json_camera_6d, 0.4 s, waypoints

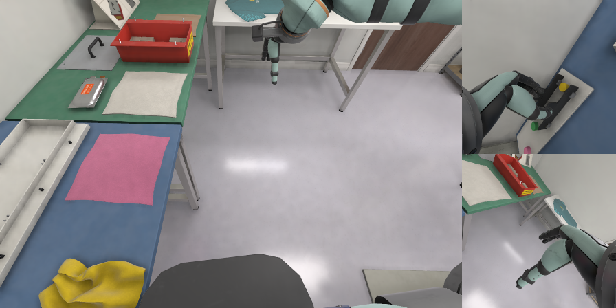R 95 -211 495, -1 57 82, -10 -81 57, 81, tips 13 -10 103, 18 89 104, 3 89 105. L -774 390 280, -2 74 67, 100 7 -5, 32, tips 13 -17 105, 18 -62 105, 4 -62 105. Base. Camera 578, 1 -57 -82
{"right": {"position": [0.095, -0.211, 0.495], "rotation": [-0.994, 0.081, -0.067, -0.105, -0.814, 0.571], "gripper": 0.081, "thumb": [0.013, -0.010, 0.103], "index": [0.018, 0.089, 0.104], "middle": [0.003, 0.089, 0.105]}, "left": {"position": [-0.774, 0.390, 0.280], "rotation": [0.084, -0.665, 0.742, 0.996, 0.072, -0.049], "gripper": 0.032, "thumb": [0.013, -0.017, 0.105], "index": [0.018, -0.062, 0.105], "middle": [0.004, -0.062, 0.105]}, "base": [0.000, 0.000, 0.000]}

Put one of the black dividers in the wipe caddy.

{"right": {"position": [0.095, -0.211, 0.495], "rotation": [-0.994, 0.081, -0.066, -0.105, -0.814, 0.571], "gripper": 0.081, "thumb": [0.013, -0.010, 0.103], "index": [0.018, 0.089, 0.104], "middle": [0.003, 0.089, 0.105]}, "left": {"position": [-0.789, 0.433, 0.258], "rotation": [0.009, -0.644, 0.765, 1.000, 0.015, 0.001], "gripper": 0.032, "thumb": [0.013, -0.018, 0.104], "index": [0.018, -0.063, 0.105], "middle": [0.004, -0.062, 0.105]}, "base": [0.000, 0.000, 0.000]}
